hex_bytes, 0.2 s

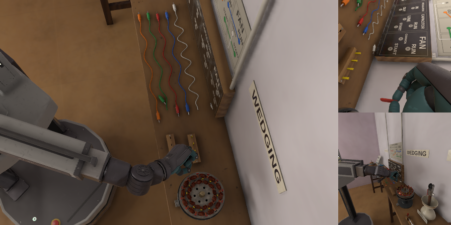R 77 1156 249, 70 70 -16, 27 -5 96, 0, tips 18 39 103, 20 53 103, 6 33 76, -8 30 68, -17 31 61. Base. Camera 1342, 0 94 35, 100 0 0

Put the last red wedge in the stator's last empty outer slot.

75C71D89F6B48106D0FFF800800800800800800800800800800800800800800800800800800
